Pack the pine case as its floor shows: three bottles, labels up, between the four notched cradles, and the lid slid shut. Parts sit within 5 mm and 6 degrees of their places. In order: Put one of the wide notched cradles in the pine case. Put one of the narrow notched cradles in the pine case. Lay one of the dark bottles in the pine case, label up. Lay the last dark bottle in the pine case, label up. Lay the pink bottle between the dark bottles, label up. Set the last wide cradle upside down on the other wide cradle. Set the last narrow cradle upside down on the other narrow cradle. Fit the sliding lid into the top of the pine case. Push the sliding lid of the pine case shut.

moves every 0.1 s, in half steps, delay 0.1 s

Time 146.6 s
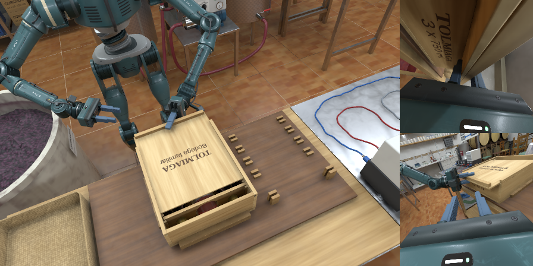C549 R404678429598514486486499401040e287651472 L453686412473501404500400499020e496647524

L500490498
L500496502
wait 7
L500496502498500500510
L500498502500500500500
L500500502
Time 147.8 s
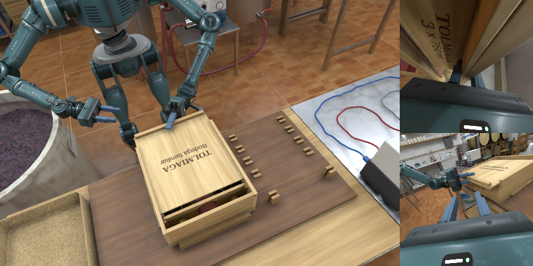C549 R404678429598514486486499401040e287651472 L453685412473500404500400500026e496647524

hold
hold
L499502506
L498498514
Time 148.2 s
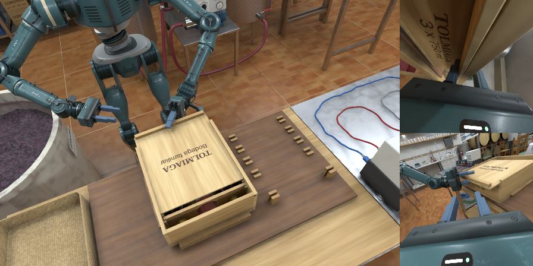C549 R404678429598514486486499401040e287651472 L453685412473501404500400499030e496647524

L494496534
L491498555
L490490559
L492474547
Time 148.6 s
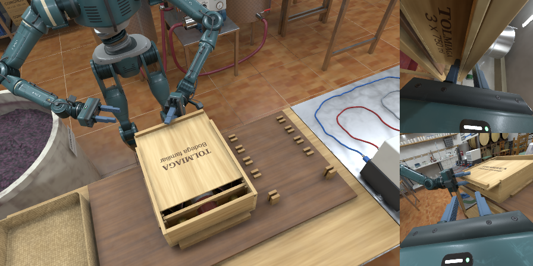C549 R404678429598514486486499401040e287651472 L452685419473501404500400499030e499647529

L499470518498500500500
L506468487e504484490
L514466466
L518468454
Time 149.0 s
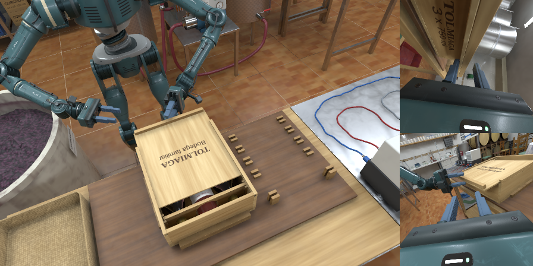C549 R405678429598514486486499401040e287651472 L451683423472503404500400497033e502645532

L517474458
L514474468
L510472477
hold
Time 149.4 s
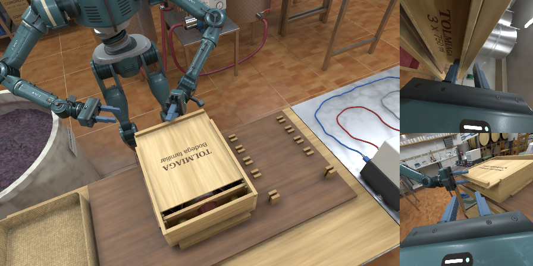C549 R405678429598514486486499401040e287651472 L453683418472503404500400496033e501645529

hold
hold
L504476489
L504478489
L504484489
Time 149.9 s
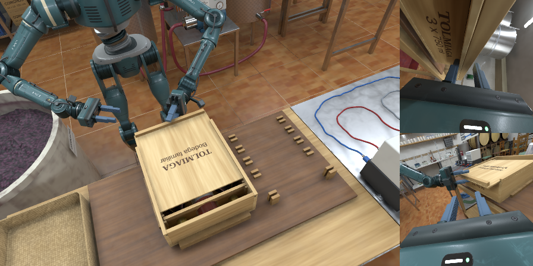C549 R404678429598514486486499401040e287651472 L453683418472503404500400497033e500646529

L504488489
L504494490
L501500494
L500506500
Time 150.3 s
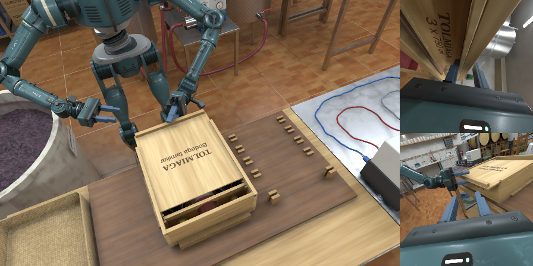C549 R404678429598514486486499401040e287651472 L454684417473502404500400498031e500647529

L496512511
L487512528
L483506542e511502520
L483498540
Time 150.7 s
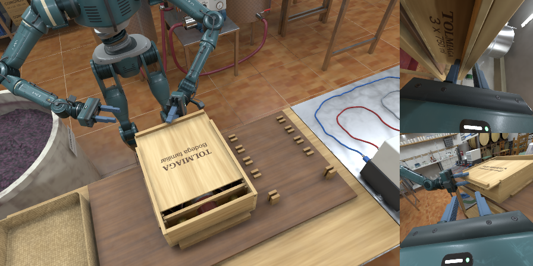C549 R404678429598514486486499401040e287651472 L453686420473500404500400500030e500648530

L487490530
L493480515
L500474500
L507480485
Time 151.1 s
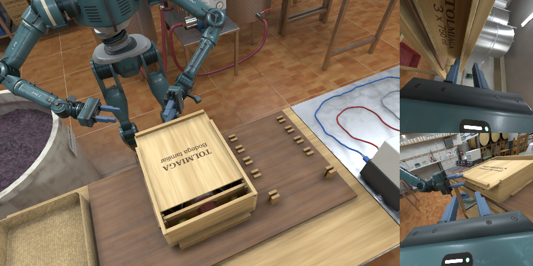C549 R404678429598514486486499401040e288651472 L450684426473500404500400500030e502647534

L510492475
L512498467
L514498466
L514498466
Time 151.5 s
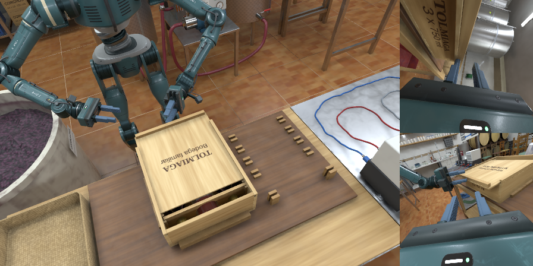C549 R404678429598514486486499401040e287651472 L452681421473500404500400500030e501646531

L513498472
L510500479
L506500487
hold
